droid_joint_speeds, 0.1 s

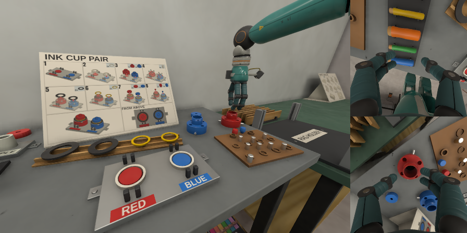R joints 92 78 -87 74 -78 79 44, 532 -449 90, 1 -1 -100, -87 50 -2, 49, tips 0 -34 145, 12 32 146, -12 32 146. L joints 84 78 -65 121 -85 89 -10, 396 249 115, -1 2 -100, 29 -96 -2, 53, tips 0 36 146, 12 -35 146, -12 -35 146. Torso joints 468. Base. Head -23 20. Camera 193 -37 209, 86 -37 -34, -40 -92 0

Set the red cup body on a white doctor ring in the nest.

[-0.10, -0.04, -0.01, 0.02, -0.03, -0.12, -0.09, 0.61, 0.000, 0.000, 0.000, 0.000, 0.000, 0.000, 0.000, 0.000, 0.000, 0.00, 0.00, 0.00, 0.00, 0.00, 0.00, 0.00, 0.58, 0.000, 0.000, 0.000, 0.000, 0.000, 0.000, 0.000, 0.000, 0.000, 0.000, 0.000, 0.000, 0.00, 0.00, 0.00]
